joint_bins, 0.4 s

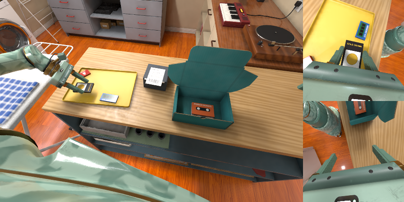R joints 71 54 -46 96 145 -141 -8, 475 -312 1086, -5 22 -97, 98 20 0, 110. L joints 12 81 -29 77 -70 77 -121, 388 489 902, 22 -62 -76, -94 -33 0, 57. Torso joints 360. Base. Head 22 56. Camera 125 27 1384, 52 21 -83, 38 -93 0

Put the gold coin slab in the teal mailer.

128 128 128 128 128 128 128 255 127 134 129 132 132 128 130 121 128 128 128 128 128 128
